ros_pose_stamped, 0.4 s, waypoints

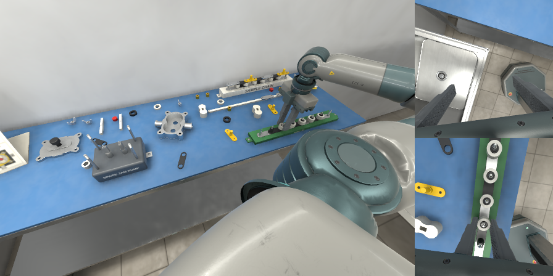R 239 -621 44, 0 0 -100, -90 43 0, 27. L 451 474 307, 0 0 -100, 0 -100 0, 128. Base. Head -44 49. Camera 107 -55 531, 46 -45 -76, -70 -72 0
right_pose: {position: {x: 0.2389, y: -0.6214, z: 0.0436}, orientation: {x: 0.535, y: -0.845, z: 0.000, w: 0.002}}
right_gripper: {position: 0.0274}
left_pose: {position: {x: 0.4507, y: 0.4739, z: 0.3069}, orientation: {x: 1.000, y: 0.001, z: -0.001, w: 0.000}}
left_gripper: {position: 0.1280}
base: {forward: 0.0000, left: 0.0000, turn_left: 0.000}
head: {pan: -0.773, tilt: 0.863}

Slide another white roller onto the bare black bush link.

right_pose: {position: {x: 0.2391, y: -0.6210, z: 0.0388}, orientation: {x: 0.535, y: -0.845, z: 0.000, w: 0.002}}
right_gripper: {position: 0.0000}
base: {forward: 0.0002, left: 0.0000, turn_left: 0.000}
head: {pan: -0.770, tilt: 0.863}
